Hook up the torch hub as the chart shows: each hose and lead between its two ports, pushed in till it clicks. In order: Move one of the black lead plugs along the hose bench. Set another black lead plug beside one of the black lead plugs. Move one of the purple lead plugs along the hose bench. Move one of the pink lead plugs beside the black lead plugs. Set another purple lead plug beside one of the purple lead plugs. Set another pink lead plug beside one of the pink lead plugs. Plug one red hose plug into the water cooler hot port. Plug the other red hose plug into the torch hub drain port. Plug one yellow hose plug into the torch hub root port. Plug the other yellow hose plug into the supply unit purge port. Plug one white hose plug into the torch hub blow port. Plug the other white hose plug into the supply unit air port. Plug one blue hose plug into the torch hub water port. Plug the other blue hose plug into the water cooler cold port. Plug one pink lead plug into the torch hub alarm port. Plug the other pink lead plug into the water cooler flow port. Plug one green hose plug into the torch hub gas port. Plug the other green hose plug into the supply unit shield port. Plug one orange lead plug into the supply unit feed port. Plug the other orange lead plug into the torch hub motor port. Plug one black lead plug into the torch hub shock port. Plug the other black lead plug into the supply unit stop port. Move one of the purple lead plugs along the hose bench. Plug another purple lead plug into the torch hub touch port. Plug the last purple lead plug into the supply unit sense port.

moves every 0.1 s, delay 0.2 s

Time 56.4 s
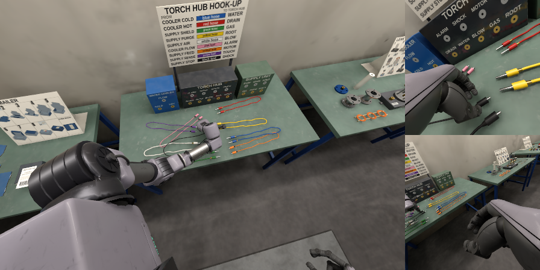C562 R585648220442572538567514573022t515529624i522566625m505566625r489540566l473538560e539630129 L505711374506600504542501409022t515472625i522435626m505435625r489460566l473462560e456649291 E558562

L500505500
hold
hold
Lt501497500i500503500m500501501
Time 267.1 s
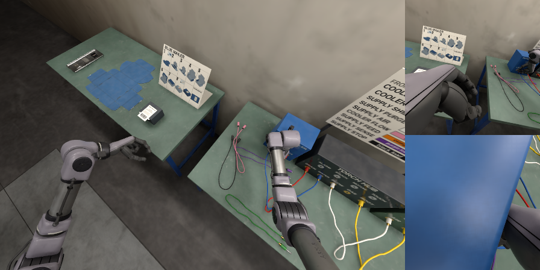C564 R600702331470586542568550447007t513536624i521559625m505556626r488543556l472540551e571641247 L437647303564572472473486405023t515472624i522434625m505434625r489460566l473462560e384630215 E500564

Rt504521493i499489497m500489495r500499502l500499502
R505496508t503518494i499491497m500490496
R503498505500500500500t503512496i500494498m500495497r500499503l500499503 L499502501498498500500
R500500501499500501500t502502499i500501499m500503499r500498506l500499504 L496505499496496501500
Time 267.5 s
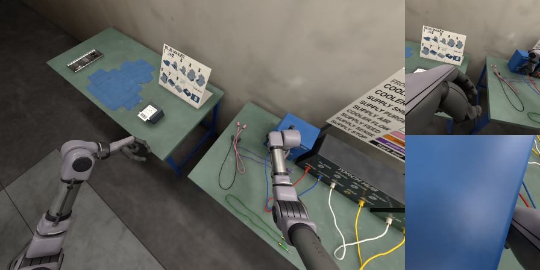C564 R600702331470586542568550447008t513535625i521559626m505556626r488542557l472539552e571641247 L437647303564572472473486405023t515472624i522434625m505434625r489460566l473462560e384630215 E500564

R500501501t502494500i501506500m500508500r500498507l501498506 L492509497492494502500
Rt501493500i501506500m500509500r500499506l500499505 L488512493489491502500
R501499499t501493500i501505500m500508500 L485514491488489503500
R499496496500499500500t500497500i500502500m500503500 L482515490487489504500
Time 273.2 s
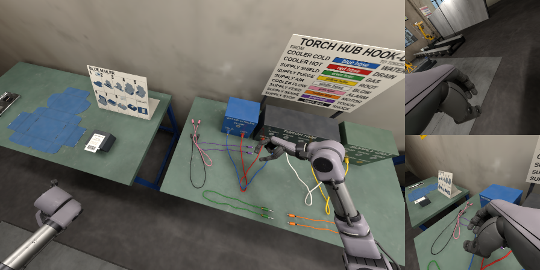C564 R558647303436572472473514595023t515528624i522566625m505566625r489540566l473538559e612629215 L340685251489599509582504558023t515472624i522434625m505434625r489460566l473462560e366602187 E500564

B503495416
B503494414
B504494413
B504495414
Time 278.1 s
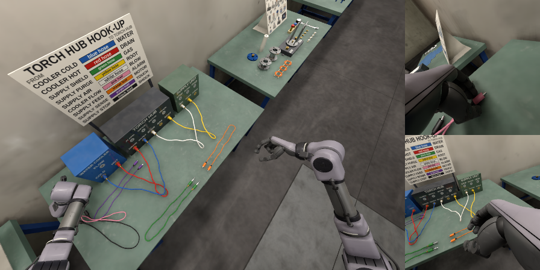C564 R558647303437572472473514595023t515528624i522566625m505566625r489540566l473538559e611630215 L325713257493600504578503562022t515472624i522434625m505435625r489460566l473462560e389634206 E500564

hold
hold
Lm500498501
hold
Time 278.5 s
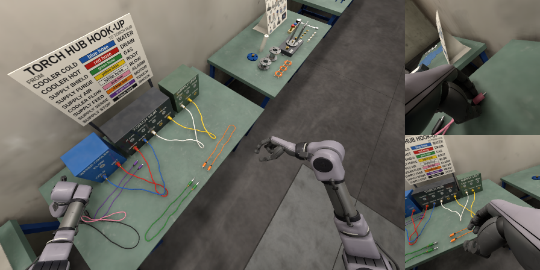C564 R558647303437572472473514595023t515528624i522566625m505566625r489540566l473538559e611630215 L324713257493600504578503562022t515472624i522434625m505436625r489460566l473462560e389634206 E500564

hold
hold
Lt500499500i500502500m500501500
Lt500496500i500504500m500504500
Li500504500
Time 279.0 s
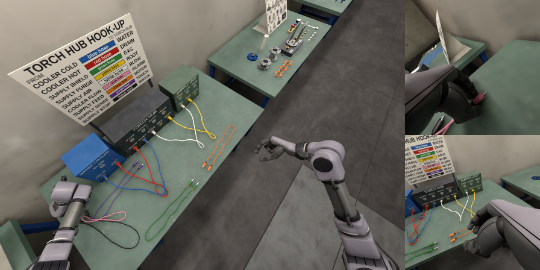C564 R558647303437572472473514595023t515528624i522566625m505566625r489540566l473538559e611630215 L324713257493600504578503562022t515472624i522434625m505435625r489460566l473462560e389634206 E500564

Lt500496500i500504500m500504500
Lt500497500i500504500m500504500
Lt500497500i500504500m500503501
Lt500501500i500499500m500504501
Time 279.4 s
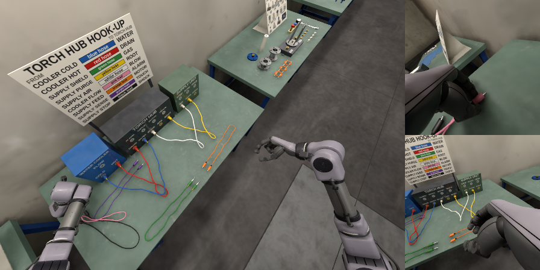C564 R558647303437572472473514595023t515528624i522566625m505566625r489540566l473538559e611630215 L325713257494600504578503562012t515468624i522439625m505441625r489460566l473462560e389634206 E500564

Li500499500m500504500
Lm500505500
L501501500t500498500i500501500m500501500
Lt501483495i499508497m500506496r500500498l500500498
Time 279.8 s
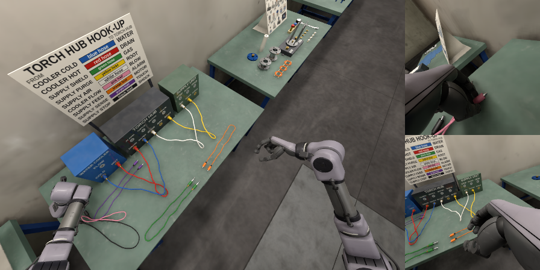C564 R558647303437572472473514595023t515528624i522566625m505566625r489540566l473538559e611630215 L325713257494600504578502563011t515469624i522439625m505446625r489460566l473462560e389634206 E500564

Lt503470488i499515494m500512493r500500497
Lt504465483i499518492m500516490l500500497
Lt505466483m500516491r500500497
Li499518493r500500497l500500498
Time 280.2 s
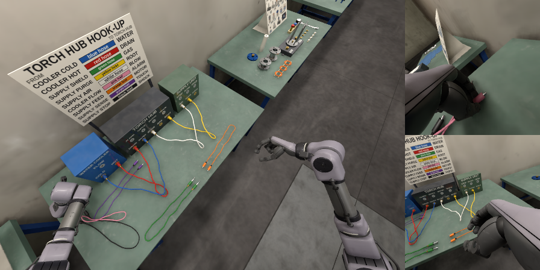C564 R558647303437572472473514595023t515528624i522566625m505566625r489540566l473538559e611630215 L325713257494600504578502563006t515465624i521441625m505446624r489460564l473462558e389634206 E500564

L500497500t504470486i499516494m500515492l500500498
L501488500501500500500t503475489i499514495m500513493r500500497l500500498
L505477500502500500500t503478492i499513496m500512495l500500498
L516465500504500498500t502481493i499511496m500511495r500499497l500499498
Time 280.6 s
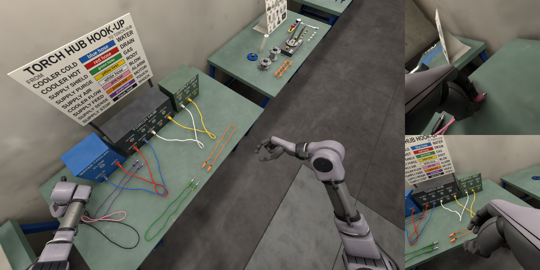C564 R558647303437572472473514595023t515528624i522566625m505566625r489540566l473538559e611630215 L325712257494600504578502563005t515464623i521441625m505446625r489460561l473462555e387633205 E500564

L529462502507501497500t502482494i499511497m500510496l500499498
L541468504510502496500t502482494r500499498l500499498
L548477506511502495500t502483495i499510497r500499498l500499498
L551483510512503494500
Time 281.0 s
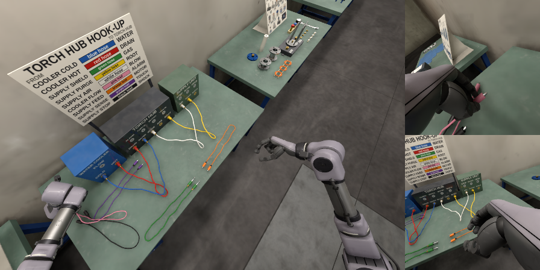C564 R558647303437572472473514595023t515528624i522566625m505566625r489540566l473538559e612630215 L334698258495599512578496562006t515465624i521442626m505446626r488459557l473461553e377620191 E500564

L550486516513503494500r500499499l500499499
L548486523513503494500m500509496
L546487529512503494500r500499500
L544488535510502493500
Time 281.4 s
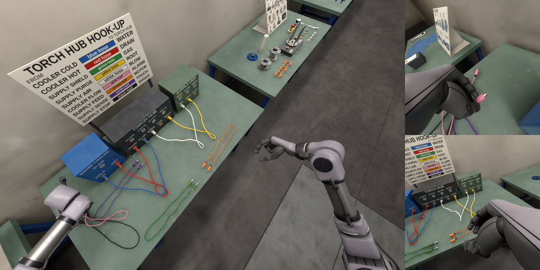C564 R558647303437572472473514595023t515528624i522566625m505566625r489540566l473538559e611630215 L355691263503595530580480557006t515466625i521442626m505447626r488458556l472460551e375616185 E500564

L542491537508500493500t502483495
L542492539507498493500
L544494539505496493500
L545496538503494492500
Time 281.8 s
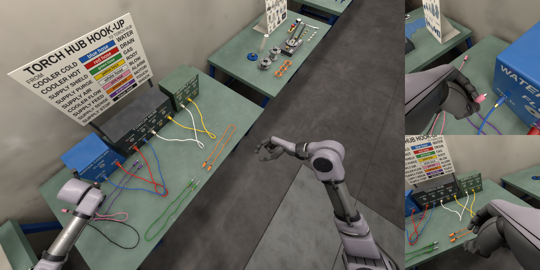C564 R558647303437572472473514595023t515528624i522566625m505566625r489540566l473538559e611630215 L373686278512590542578465552006t515466625i521442626m505447626r488457556l472460551e390633190 E500564

L545498537501493492500
L544499536499493493500
L545500537499492493500
L545500540499492493500
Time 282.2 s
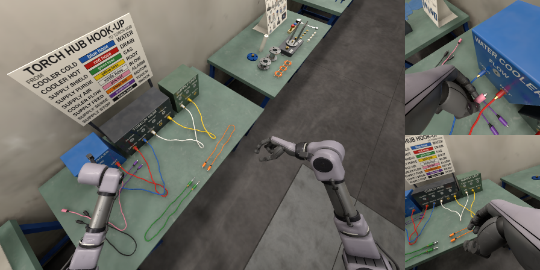C564 R558647303437572472473514595023t515528624i522566625m505566625r489540566l473538559e611630215 L394684296518587547568455558006t515466625i521442626m505447626r488457556l472460551e415648209 E500564

L542500540498493494500
L536501540498495496500
L527501538499497498500
L515500530500498499500
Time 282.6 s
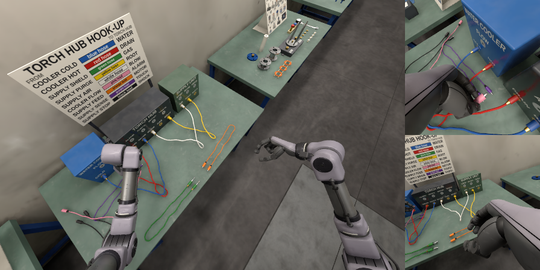C564 R558647303437572472473514595023t515528624i522566625m505566625r489540566l473538559e611630215 L410684311521586547558451565006t515466625i521442626m505447626r488457556l472460551e435649230 E500564

L505500519
L501500509
L500500502
hold
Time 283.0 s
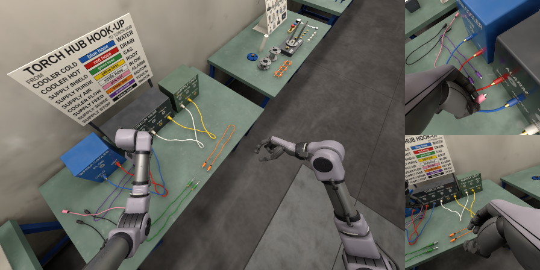C564 R558647303437572472473514595023t515528624i522566625m505566625r489540566l473538559e611630215 L416684322521586547556450566006t515466625i521443626m505447626r488457556l472460551e439646239 E500564

hold
hold
hold
hold
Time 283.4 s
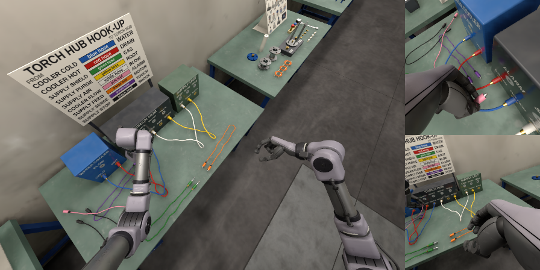C564 R558647303437572472473514595023t515528624i522566625m505566625r489540566l473538559e611630215 L416684322521586547556450566006t515466625i521443626m505447626r488457556l472460551e439647239 E500564

hold
hold
hold
L494500503500505500500
L488499507500509500500
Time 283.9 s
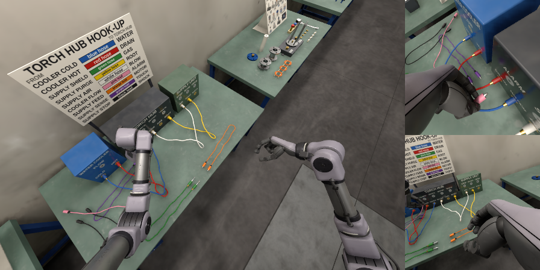C564 R558647303437572472473514595023t515528624i522566625m505566625r489540566l473538559e611630215 L416684322521586547556450566006t515466625i521443626m505447626r488457556l472460551e439647239 E500564

L482498510500511500500
L481499511500510500500
L482500512500508500500
L485499511
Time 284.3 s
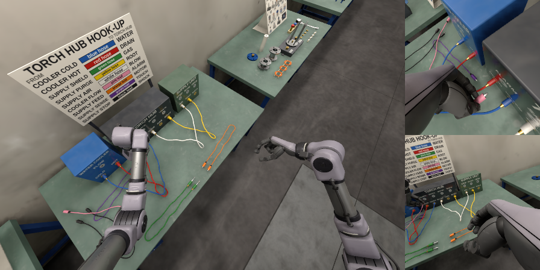C564 R558647303437572472473514595023t515528624i522566625m505566625r489540566l473538559e611630215 L410684326527586543565450558006t515466625i521443626m505447626r488457556l472460551e433645241 E500564

L489499509501502500500
L492499507
L493500505500500501500
L494499505
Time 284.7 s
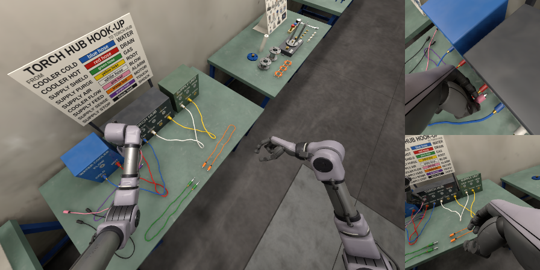C564 R558647303437572472473514595023t515528624i522566625m505566625r489540566l473538559e611630215 L405684330529586543567450555006t515466625i521443626m505447626r488457556l472460551e429643245 E500564

hold
hold
hold
hold
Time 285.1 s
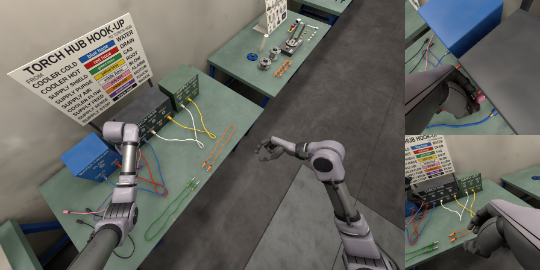C564 R558647303437572472473514595023t515528624i522566625m505566625r489540566l473538559e611630215 L404684331529586542567450555006t514466625i521443626m505447626r488457556l472460551e428642246 E500564

L498498503501500500500t504474490i499514495m500514493r500500501
L496498504t505463481i498520491m500519488
L495497505501499501500t506461480i498520491m500520488
L495496506i498520491
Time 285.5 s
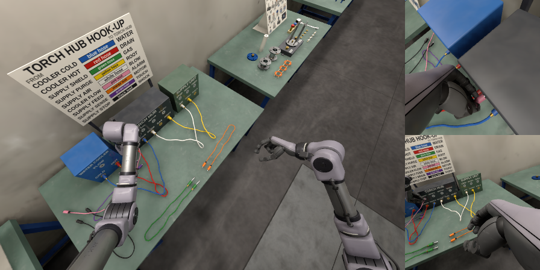C564 R558647303437572472473514595023t515528624i522566625m505566625r489540566l473538559e611630215 L404684331529586542567450555005t514466625i521443626m505447626r488457556l472460551e428642246 E500564

L496496506502500501500t507465483i499518492m500518490r500500499
L495496507t506470487i499516494m500516492
Lt505474490i499513495m500513493r500501501l500500501
L497495507t504479493i499510497m500511495
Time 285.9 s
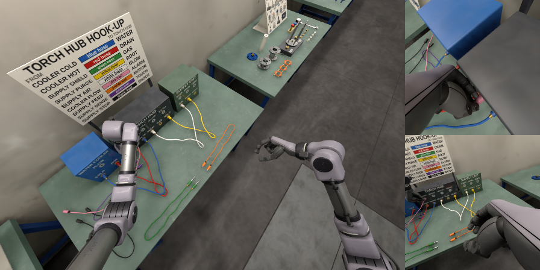C564 R558647303437572471473514595023t515528624i522566625m505566625r489540566l473538559e611630215 L403683331528586543567450555003t513464624i521444625m505448626r488457556l472460551e427642247 E500564

Lt504485495i499508497m500509496r500501503l500501502
Lt503490497i500506498m500506497r500501503l500501503
Lm500506497r500501503l500501503
Lr500501503l500501503
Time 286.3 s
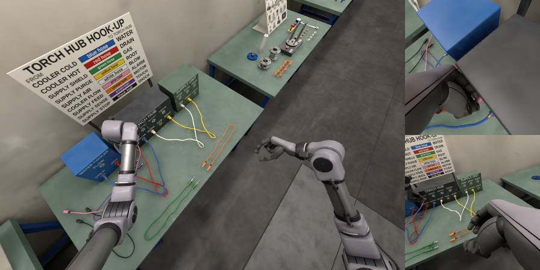C564 R558647303437572472473514595023t515528624i522566625m505566625r489540566l473538559e611630215 L403683332528586543567450555004t514465625i521443626m505448626r488458559l473461553e427642247 E500564

Lt501492498i500505498m500504498l500501501
L498501502500500500500t500497499i500502499m500501499r500500499l500500499
L499503500499500499500t500500499i500499500m500499500
Lt500501500
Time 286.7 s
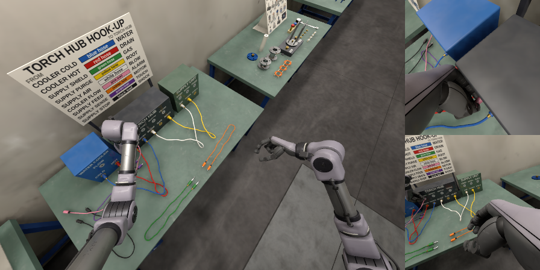C564 R558647303437572472473514595023t515528624i522566625m505566625r489540566l473538559e611630215 L402683332528586543567450555005t514466625i521443626m505449626r489459562l473462556e427642247 E500564

Li500499500m500499500
L500499499t501500500i500498500m500499500
L500497496t501502500i500496500m500496500
L500490483t501505500i501494500m500491500r500500502l500500501
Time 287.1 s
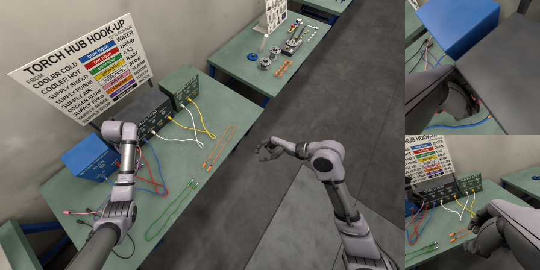C564 R558647303437572472473514595023t515528624i522566625m505566625r489540566l473538559e611630215 L402684332529586543567450555008t514468625i521442626m505447626r488459560l473461554e427642247 E500564

L498485468499500501500t500507500i501493500m500487500r500501504l500501503
L490495454498500502500m500490499r500501505l500501504
L481508447497500503500t500501499
L471513446496500504500r500500502l500500502
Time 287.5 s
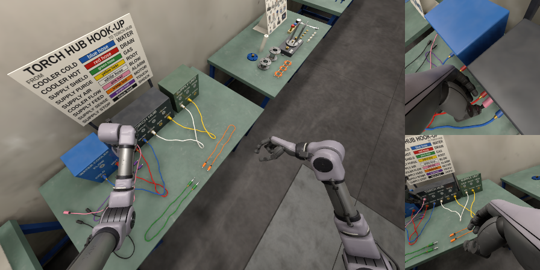C564 R558647303437572472473514595023t515528624i522566625m505566625r489540566l473538559e611630215 L402679323528586542567451555022t514473625i522435626m505437626r489460563l473462556e424645236 E500564

L464510449495501505500r500500501
L459504453495500506500t501499500r500500501l500500501
L457500456494499506500
L456497459494498506500m500501500
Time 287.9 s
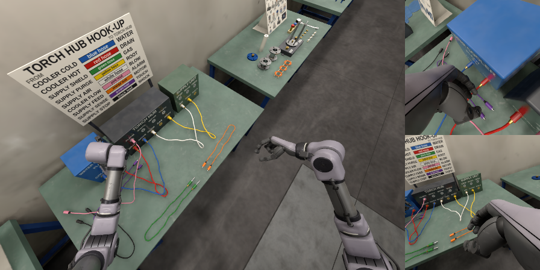C564 R558647303437572472473514595023t515528624i522566625m505566625r489540566l473538559e611630215 L388684300522590537571459558024t515473624i522434626m505433625r489460565l473462559e407645215 E500564

L455497461493497506500
L456499461492495506500
L456502463492494506500
L455505463492493505500
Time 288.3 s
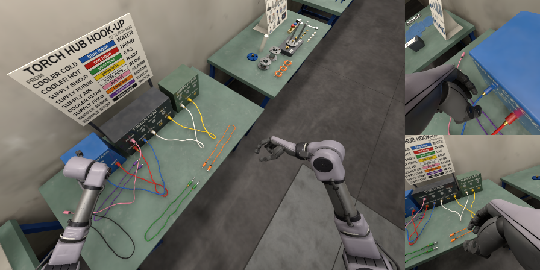C564 R558647303436572472473514595023t515528624i522566625m505566625r489540566l473538559e612630215 L369683282512595529572471564023t515472624i522434626m505434625r489460566l473462559e387632202 E500564

L456508465492492505500
L458512466492491505500
L458516466491491504500
L458520467492492504500
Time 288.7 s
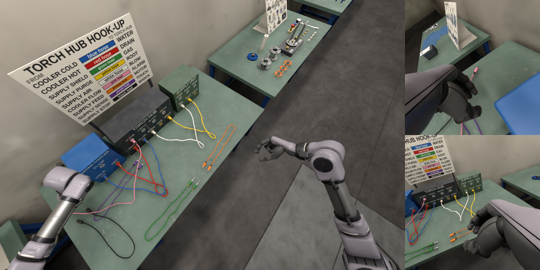C564 R558647303437572472473514595023t515528624i522566625m505566625r489540566l473538559e611630215 L348687265501599517564486575023t515472624i522434626m505434625r489460566l473462559e375619196 E500564

L459523468493493504500
L463526470493494503500
L469526475495496502500
L479523484497498502500
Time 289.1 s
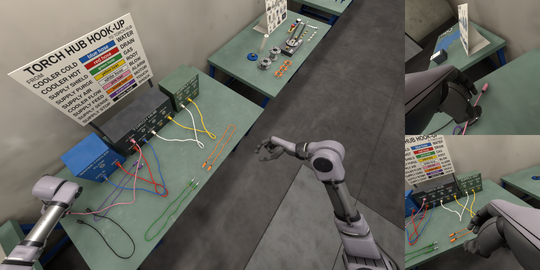C564 R558647303437572472473514595023t515528624i522566625m505566625r489540566l473538559e611630215 L332695252496600507557497582023t515472624i522434626m505434625r489460566l473462559e375620197 E500564

L488519490498499502500
L497511497
hold
hold
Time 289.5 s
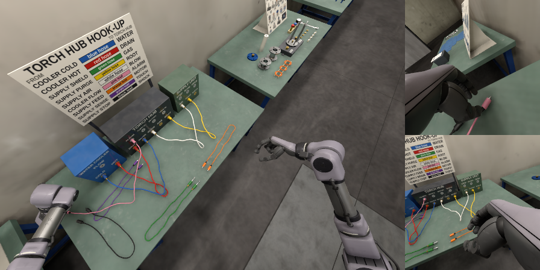C564 R558647303437572472473514595023t515528624i522566625m505566625r489540566l473538559e611630215 L324704245494600502554501584023t515472624i522434626m505434625r489460566l473462559e379625199 E500564

hold
L498506502
L496513503
L496517504
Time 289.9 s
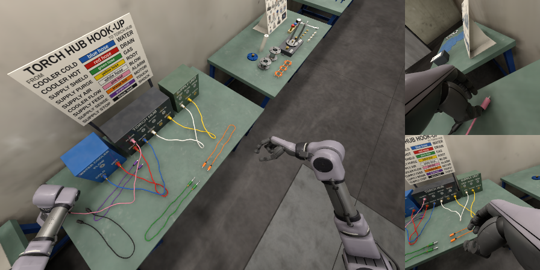C564 R558647303437572472473514595023t515528624i522566625m505566625r489540566l473538559e611630215 L323706246493600503554501584023t515472624i522434626m505434625r489460566l473462559e380626200 E500564

L496518503
L497515502
L499511501500501501500
hold
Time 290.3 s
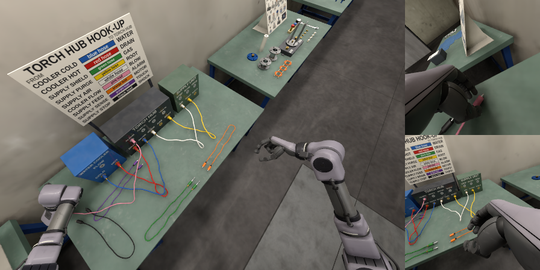C564 R558647303437572472473514595023t515528624i522566625m505566625r489540566l473538559e611630215 L322712247494600502555501584023t515472624i522434626m505434625r489460566l473462559e385631207 E500564

hold
L500501499
hold
hold
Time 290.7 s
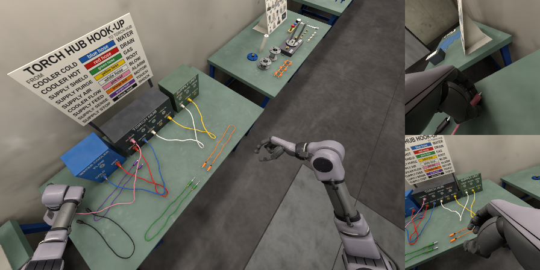C564 R558647303437572472473514595023t515528624i522566625m505566625r489540566l473538559e611630215 L322713247493600503555502583023t515472624i522434626m505434625r489460566l473462559e386632208 E500564

hold
Lt499500500m500499500
Lm500499501
hold
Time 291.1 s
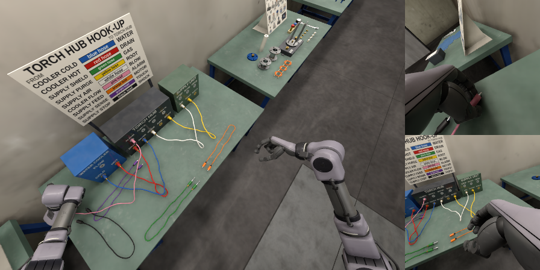C564 R558647303437572472473514595023t515528624i522566625m505566625r489540566l473538559e611630215 L322713247493600503555502583023t515472624i522434626m505434625r489460566l473462559e386632207 E500564

hold
Lt500498500i500505499m500502500
Lt500496500i499507499m500505500
hold
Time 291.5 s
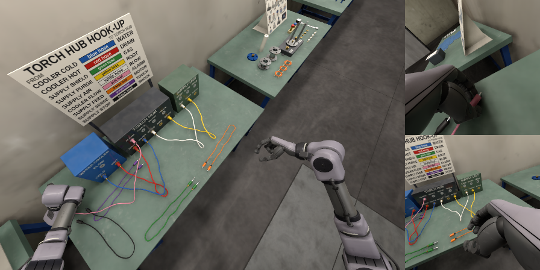C564 R558647303437572472473514595023t515528624i522566625m505566625r489540566l473538559e611630215 L322713247493600502555502583021t515472624i522436625m505435625r489460566l473462559e386632207 E500564

Lt500496500i500505500m500505500
Lt500501500i500499500m500505500
Lt500501500i500499500m500505500
Lm500505500
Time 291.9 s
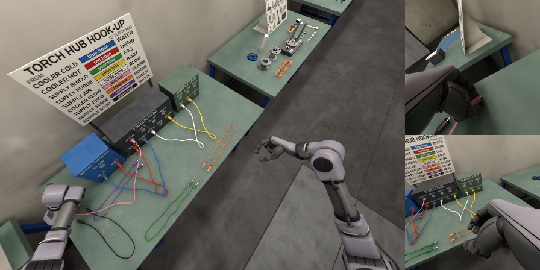C564 R558647303437572472473514595023t515528624i522566625m505566625r489540566l473538559e611630215 L322713247493600503555502583015t515470625i522440626m505441625r489460566l473462559e386632207 E500564

Lm500505500
Lm500505500
Lt501495499i500502499m500501499
Lt502479494i499509497m500506496r500500498l500500498
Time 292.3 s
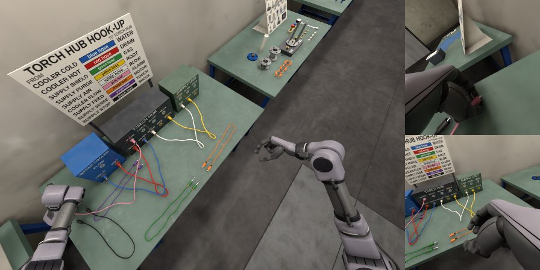C564 R558647303437572472473514595023t515528624i522566625m505566625r489540566l473538559e611630215 L322713247493600502555502583014t515471624i522439625m505446625r489460566l473462559e386632207 E500564

Lt504467486i499515494m500512492r500500497
Lt504464483i499518493m500516490l500500497
Lm500518490r500500497
Lt504467485r500500497l500500498
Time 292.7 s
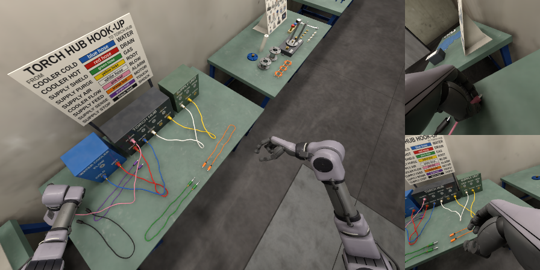C564 R558647303437572472473514595023t515528624i522566625m505566625r489540566l473538559e611630215 L322713247493600503555502583008t515466623i522441625m505446625r489460563l473462557e386632207 E500564

Ll500500498
Lr500500497l500500498
L500498500t503471487i499515494m500515492l500499498
L502489501t502476490i499512495m500512493r500499497l500499498
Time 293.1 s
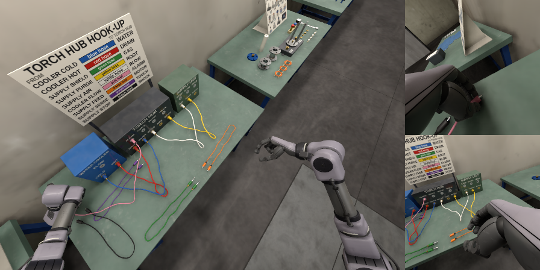C564 R558647303437572472473514595023t515528624i522566625m505566625r489540566l473538559e611630215 L322713247493600503555502583008t515466624i522441625m505446625r489460559l473462554e386632207 E500564

L506477503t502480492i499510496m500511494l500499498
L518466509501501499500t502483494i499509497m500510495r500499498l500499498
L531463514503501498500t502484495i499508498r500499499
L543467519504502496500t502485496i499507498r500499499l500499499
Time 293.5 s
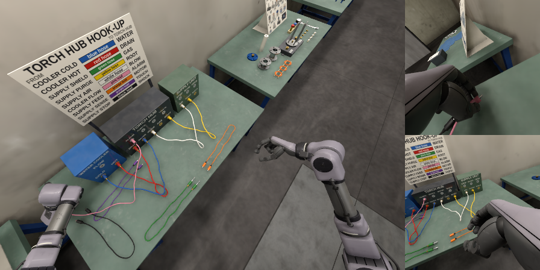C564 R558647303437572472473514595023t515528624i522566625m505566625r489540566l473538559e611630215 L325705249493600503555501583009t515467624i522441625m505445625r488459557l473461552e381627201 E500564

L547474521505502495500t502486496r500498499
L549478522507502494500i500506498m500509496
L549481521509502494500t501486496m500508496
L549483521511502493500t501487496
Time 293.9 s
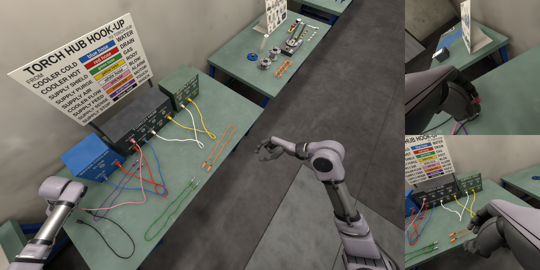C564 R558647303437572472473514595023t515528624i522566625m505566625r489540566l473538559e611630215 L344693257498599511558492581009t515468624i521441625m505446625r488457556l472460551e377621195 E500564

L548486521512502492500
L547488520512502492500
L548490520512502492500
L547493522512502492500i500505498
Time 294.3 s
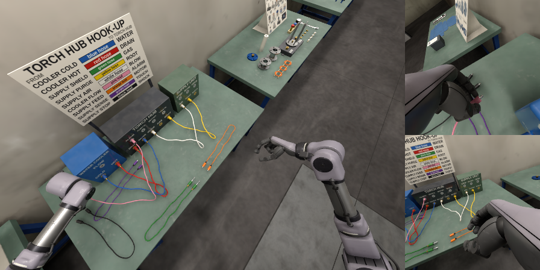C564 R558647303437572472473514595023t515528624i522566625m505566625r489540566l473538559e611630215 L367686267509595529558472576009t515468624i521441625m505446625r488457556l472460551e376620192 E500564

L543495527512502492500
L533498531511502494500
L523500533509501495500
L512501527506501496500
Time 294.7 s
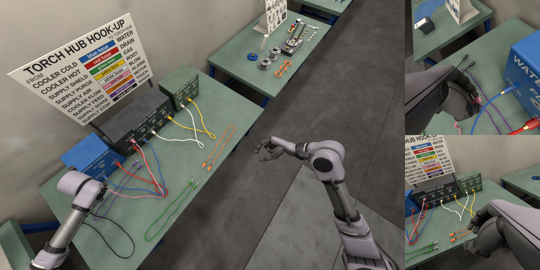C564 R558647303437572472473514595023t515528624i522566625m505566625r489540566l473538559e611630215 L384684279518588544557454569009t515468624i522441625m505446625r488457556l472460551e387631193 E500564

L504501518
L500501509
hold
hold
